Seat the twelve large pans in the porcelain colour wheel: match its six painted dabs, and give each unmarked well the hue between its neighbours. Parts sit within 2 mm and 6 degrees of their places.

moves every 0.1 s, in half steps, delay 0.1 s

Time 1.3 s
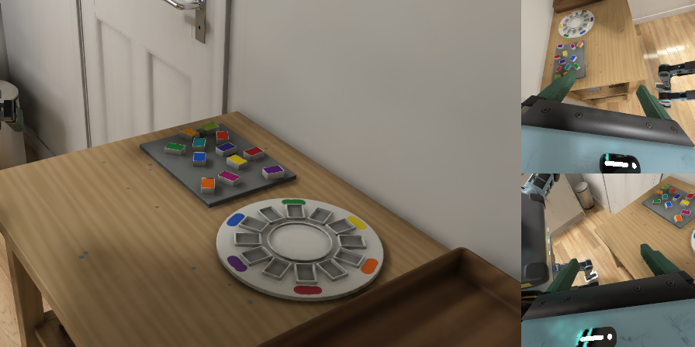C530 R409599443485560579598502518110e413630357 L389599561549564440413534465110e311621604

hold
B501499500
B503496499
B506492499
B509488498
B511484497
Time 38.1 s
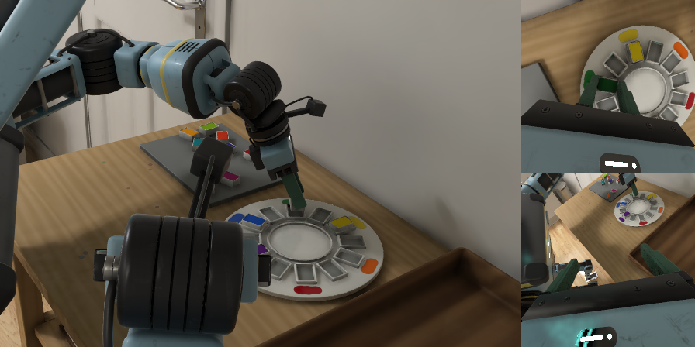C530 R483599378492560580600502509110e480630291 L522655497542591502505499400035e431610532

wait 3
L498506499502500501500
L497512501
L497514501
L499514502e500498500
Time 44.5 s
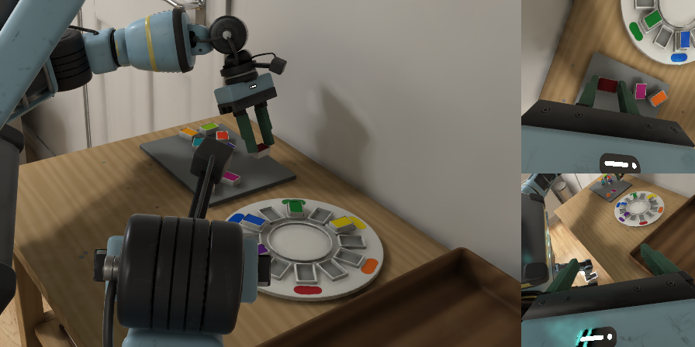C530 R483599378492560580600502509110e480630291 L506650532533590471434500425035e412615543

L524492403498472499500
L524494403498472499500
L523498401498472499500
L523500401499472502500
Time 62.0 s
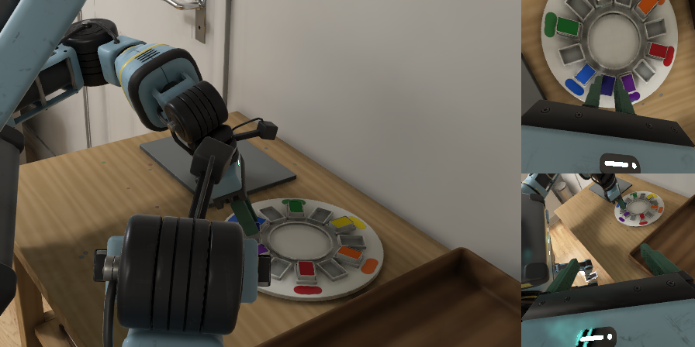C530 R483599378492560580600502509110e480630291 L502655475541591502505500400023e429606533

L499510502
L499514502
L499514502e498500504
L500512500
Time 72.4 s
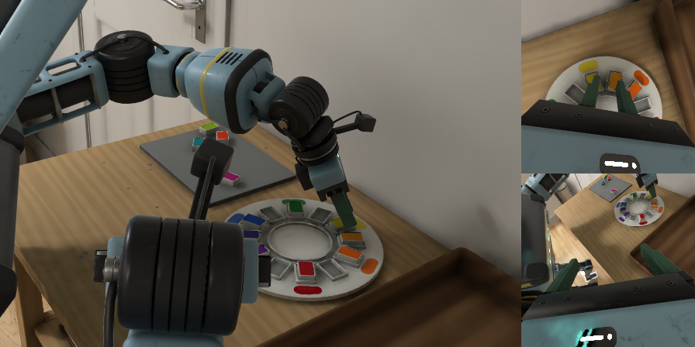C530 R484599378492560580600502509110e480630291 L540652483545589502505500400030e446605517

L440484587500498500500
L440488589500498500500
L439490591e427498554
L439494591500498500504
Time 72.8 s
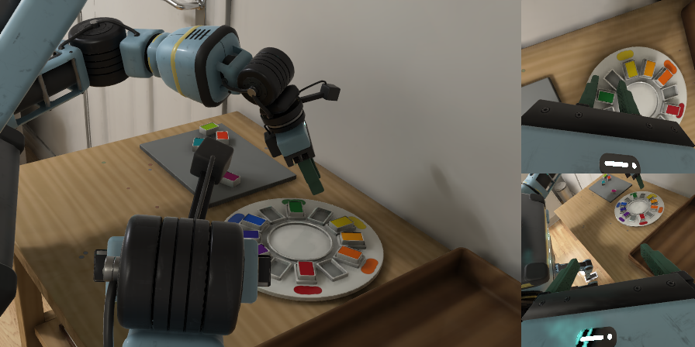C530 R483599378492560580600502509110e480630291 L527648502545589503506500400034e432605531

L439496591
L439500591499498502500
L439502591499498502500
L440504589500498500503
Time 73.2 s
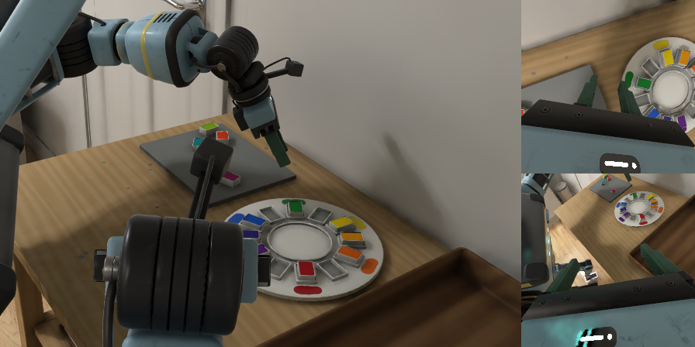C530 R483599378492560580600502509110e480630291 L513647522545589503508500400038e415607541

L439506591500496500500
L439508591e433508518
L439510591
L442512583500498500504
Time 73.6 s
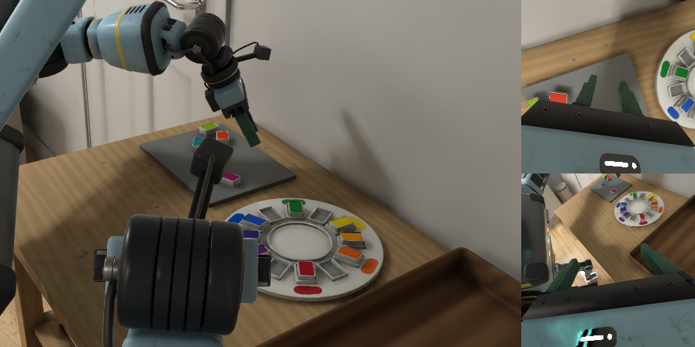C530 R483599378492560580600502509110e480630291 L500648542545589504510500400041e399610546

L448516575
L462516559502498501500
L475514541
L485510524
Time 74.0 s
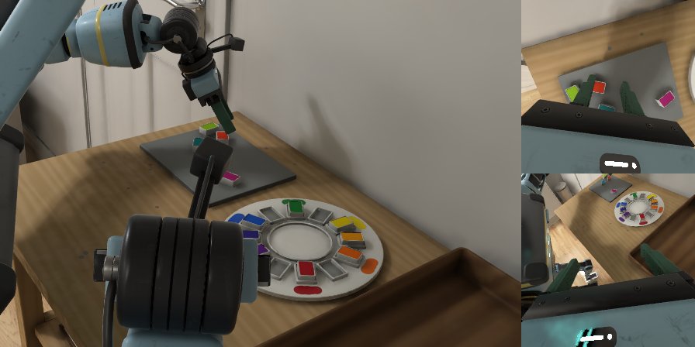C530 R483599378492560580600502509110e480630291 L489651559545589505511500401045e388613548

hold
L499502502
hold
hold
L500510500
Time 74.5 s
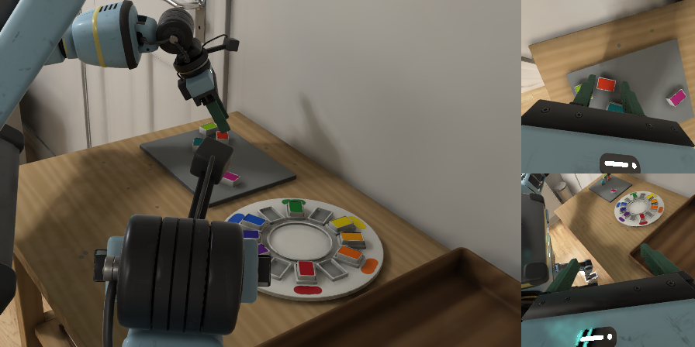C530 R483599378492560580600502509110e480630291 L487653562545589505511500401045e386614548

L500520500
L500526500
L500524500
L500516500
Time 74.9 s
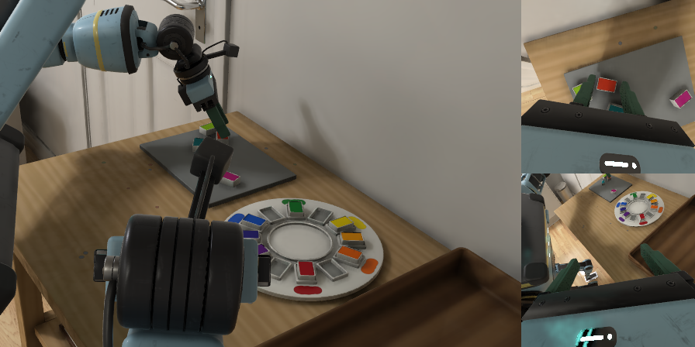C530 R483599378492560580600502509110e480630291 L487656562545589505511500401045e386615549

L500508500
hold
hold
L500500500500500500486
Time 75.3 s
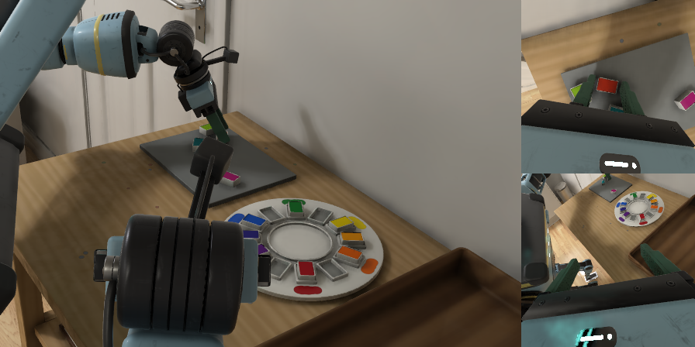C530 R483599378492560580600502509110e480630291 L487659562545589505511500401045e386615549

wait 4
L500500500500500500495
hold
hold
L500486500
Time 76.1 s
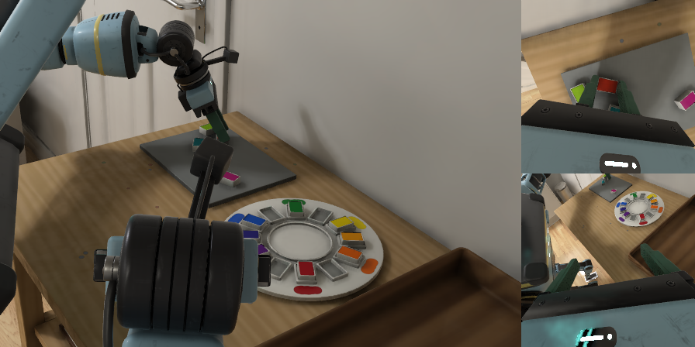C530 R483599378492560580600502509110e480630291 L487659562545589505511500401035e386615549

L502472496
L510468478500496500500
L520474456500494500500
L530476435500492500500e528484495
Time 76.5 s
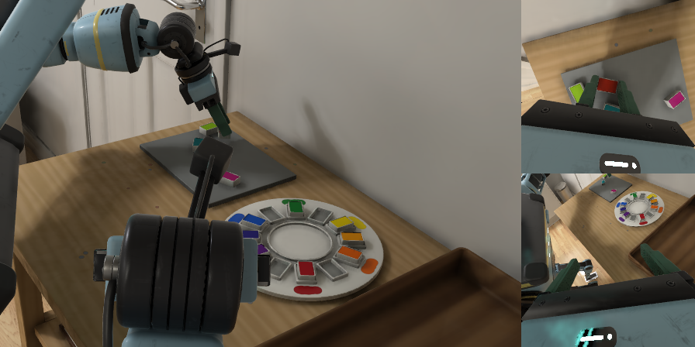C530 R483599378492560580600502509110e480630291 L488653558545589506513500401035e387614548

L539480419500490500500e541478492
L544484408500488500500
L544488404500488500500
L545490402498488499500
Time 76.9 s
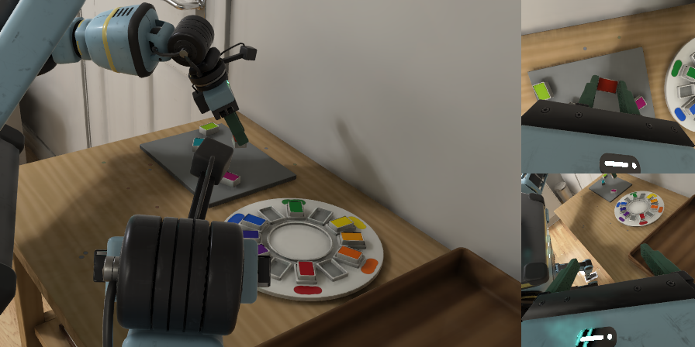C530 R484599378492560580600502509110e480630291 L498649537544589511522501402035e399610546

L547494403498488499500
L548496401500488500500e577476471
L546498400500488500500e577476467
L545498402500488500500e580478460
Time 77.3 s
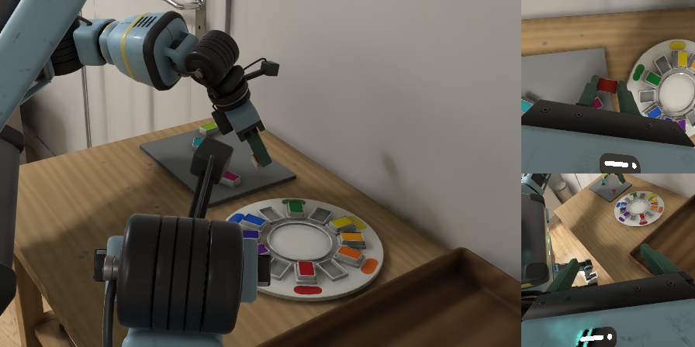C530 R484599378492560580600502509110e480630291 L508648515543589514531500405035e415605541

L545502402500488500500e581480453
L545504402500488500500
L547504403500488500500
L548506401498488499500
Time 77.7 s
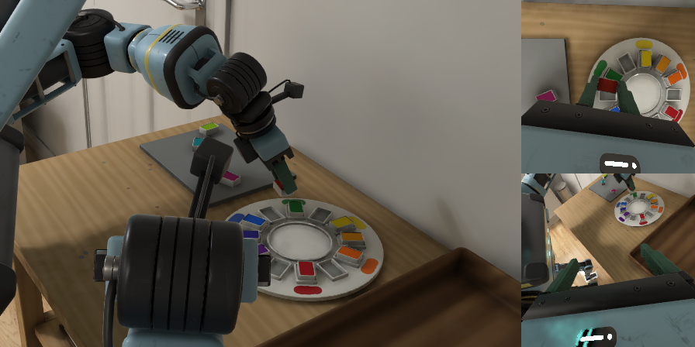C530 R483599378492560580600502509110e480630291 L517649496541589518539501408035e429602532

L546508400498488499500
L545512402500488500500e572494419
L543514405501488498500e569494413
L539514415501488498500e554498419
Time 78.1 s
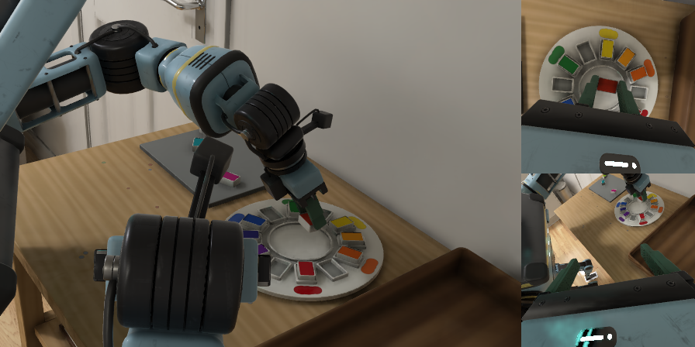C530 R483599378492560580600502509110e480630291 L527651474539589522548500412035e446601516

L533516427500490500500
L525514445500494500500
L517512464500496500500
L507508484
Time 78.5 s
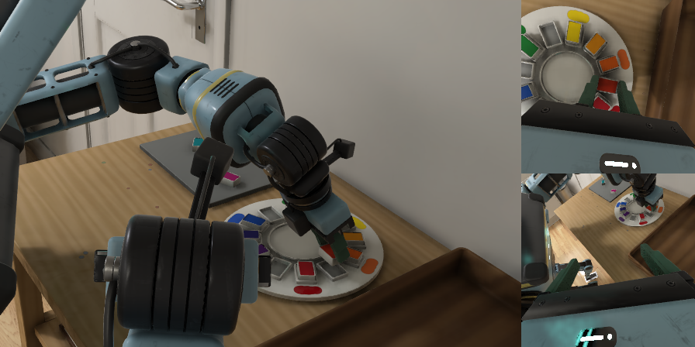C530 R484599378492560580600502509110e480630291 L534654460538589524553501415035e456602500

hold
hold
hold
hold
L500506500
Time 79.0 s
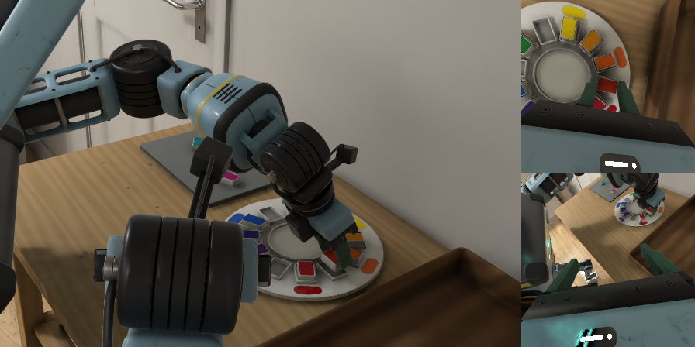C530 R483599378492560580600502509110e480630291 L534655459537589525554500416035e457603498

L499512502501500498500
L499514502
L500514500
L500512500
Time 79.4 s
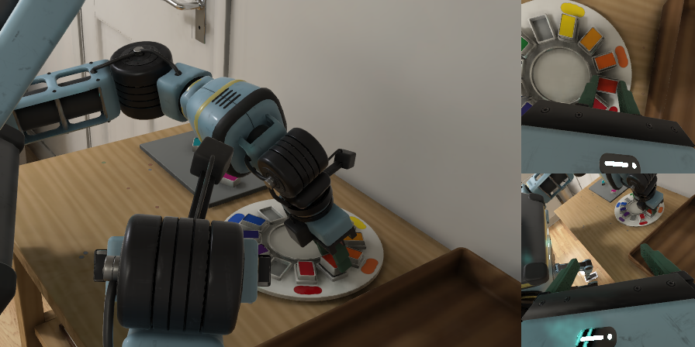C530 R483599378492560580600502509110e480630291 L534657459538589525554500416035e457604498

L500510500
hold
hold
L500502500500500500510
L500502500500500500509
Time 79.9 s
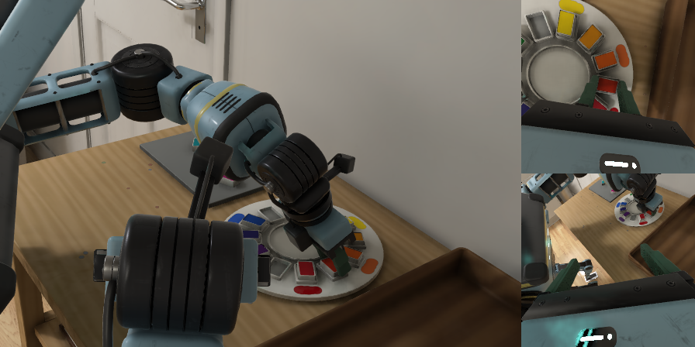C530 R483599378492560580600502509110e480630291 L534659459538589525554500416035e457605498

hold
hold
L500496500
L500486500
